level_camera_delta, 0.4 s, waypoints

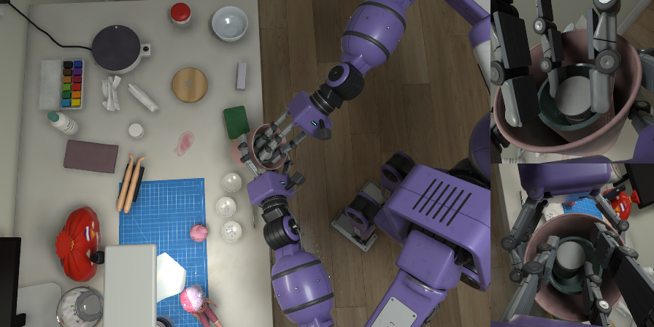R 58 993 222, -67 49 -55, -73 -58 37, 35. L 28 1020 246, -20 29 93, 72 69 -6, 106. Camera 1919, -1 98 19, 100 1 0

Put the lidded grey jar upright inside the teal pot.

R499499500500500500515 L500499500500500500490
